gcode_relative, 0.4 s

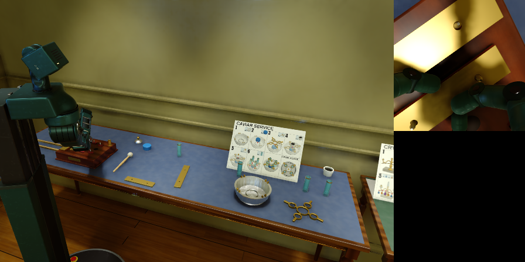R -4 588 71, 6 23 -97, 100 -7 5, 23, tips 0 -32 138, 0 0 126, -23 14 138. Base. Camera 408 -1104 956, 18 88 -44, 98 -19 3

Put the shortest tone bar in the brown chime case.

G91 G1 X1.6 Y-0.4 Z7.1 A0.2 B0.0 C0.0 S32.2
M100 (thumb) 0.0 -5.9 7.4
M100 (index) 8.6 5.1 2.8
M100 (middle) -5.0 3.1 0.7
